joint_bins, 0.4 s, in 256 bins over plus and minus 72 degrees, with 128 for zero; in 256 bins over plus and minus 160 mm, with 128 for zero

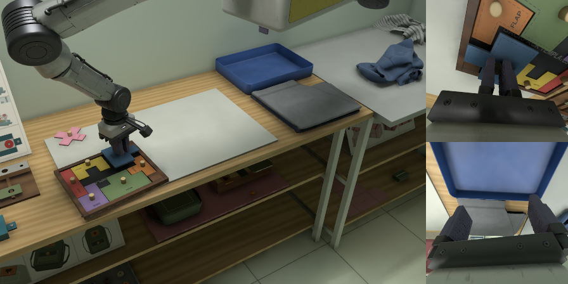R joints -5 51 -11 116 48 -93 26, 351 -400 211, 0 0 -100, 0 -100 0, 94. L joints 58 53 -124 102 44 -42 -96, 307 326 57, 0 0 -100, -12 99 0, 11. Torso joints 550. Base. Camera -581 831 826, 57 -56 -60, -70 -71 1

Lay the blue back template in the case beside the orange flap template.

128 128 128 128 128 128 128 255 125 125 128 123 128 131 128 1 128 128 128 128
